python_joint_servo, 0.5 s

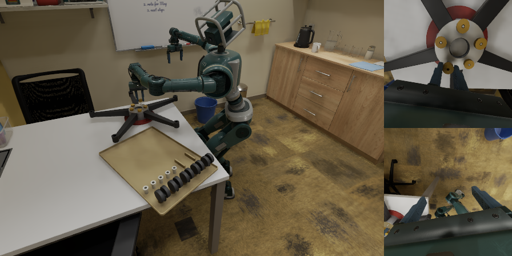R joints 111 80 -87 109 -79 111 -104, 368 -401 232, 1 0 -100, -70 -72 0, 110. L joints 91 17 -88 73 90 -92 163, 536 65 110, 0 0 -100, 96 29 0, 25. Torso joints 247. Base. Camera 84 1298 733, 8 -83 -56, -100 -9 -1
right.servo_j([1.938, 1.394, -1.519, 1.909, -1.371, 1.929, -1.819])
right.gripper.move(0.110)
left.servo_j([1.586, 0.300, -1.541, 1.275, 1.576, -1.611, 2.838])
left.gripper.move(0.025)
torso.move(0.247)
base.move(0.000, 0.000, 0.000)

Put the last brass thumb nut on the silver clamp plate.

left.servo_j([1.575, 0.304, -1.546, 1.283, 1.563, -1.596, 2.844])
left.gripper.move(0.020)
